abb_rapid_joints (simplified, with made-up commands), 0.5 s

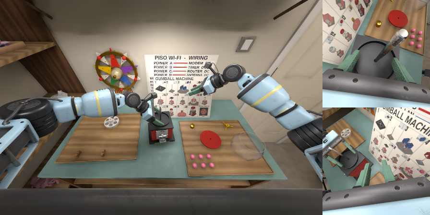R joints 79 41 -57 82 91 -63 -29, 611 -172 273, 35 63 -70, 87 -49 0, 29. L joints 93 27 -99 83 108 -39 -38, 527 5 149, 9 -66 -75, -99 -14 0, 84. Torso joints 499. Base. Head 0 44. Camera 120 0 627, 72 0 -70, 0 -100 0
T_ROB_R: MoveAbsJ [79.4,40.5,-57.2,82.4,91.1,-63.3,-28.6], v10, fine, tool0;
T_ROB_R: g_MoveTo 29.3;
T_ROB_L: MoveAbsJ [92.7,27.0,-99.5,83.4,108.2,-39.3,-38.2], v10, fine, tool0;
T_ROB_L: g_MoveTo 84.2;
Set_torso [498.9];
Set_base [0.0,0.0,0.0];
Set_head [0.0,44.1];

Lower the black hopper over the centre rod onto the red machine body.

T_ROB_R: MoveAbsJ [79.4,40.4,-57.2,82.2,91.1,-63.3,-28.8], v10, fine, tool0;
T_ROB_L: MoveAbsJ [91.9,26.8,-99.4,82.7,108.0,-39.0,-38.8], v20, fine, tool0;
T_ROB_L: g_MoveTo 88.8;
Set_base [-0.1,0.0,0.0];
